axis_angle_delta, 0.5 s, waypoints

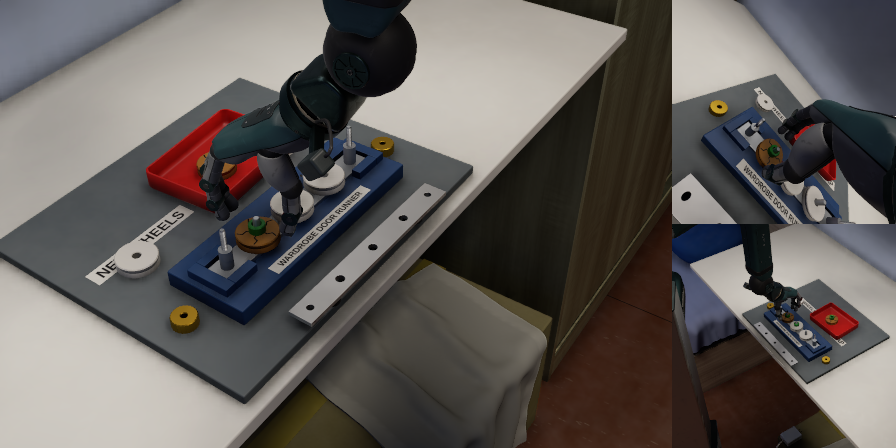R 369 -401 71, 2 -3 -100, 59 -81 3, 54, tips 15 12 124, 24 81 125, 7 81 125. Base. Camera 600 249 639, -34 -68 -65, -88 47 -3

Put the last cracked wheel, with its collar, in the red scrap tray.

position: 0.1 0.0 -1.5; rotation: -0.58 0.35 -0.74 0.2; gripper: 4.9; thumb: 0.0 0.4 0.0; index: 0.0 -0.4 0.0; middle: 0.0 -0.4 0.0
base: 0.0 0.0 0.0
